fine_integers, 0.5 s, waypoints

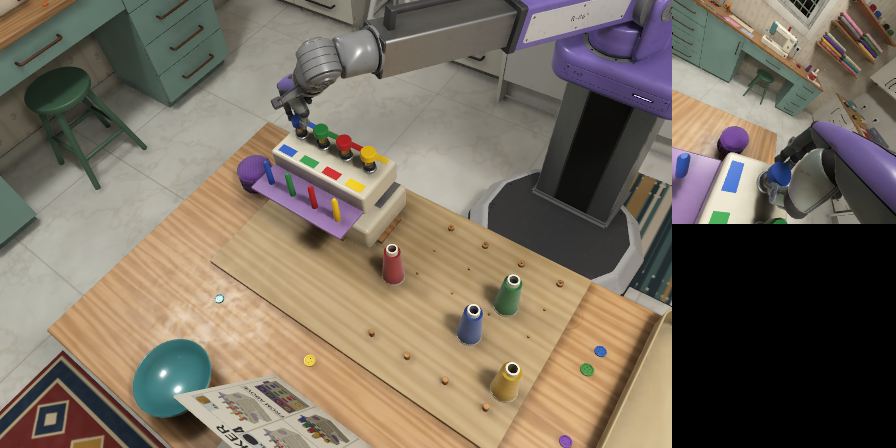R 712 -406 255, 2 0 -100, -29 -96 -1, 24, tips 15 27 122, 24 65 123, 6 66 123, -8 28 66, -17 31 58. Base. Camera 1230 267 1037, -37 -45 -81, -65 75 -11
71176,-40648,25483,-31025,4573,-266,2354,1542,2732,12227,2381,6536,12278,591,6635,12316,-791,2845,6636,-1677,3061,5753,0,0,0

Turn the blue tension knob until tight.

71191,-40561,25540,-28879,12385,38,2671,1577,2521,12260,2403,6727,12300,603,6846,12350,-791,2845,6736,-1677,3061,5853,3,59,-5
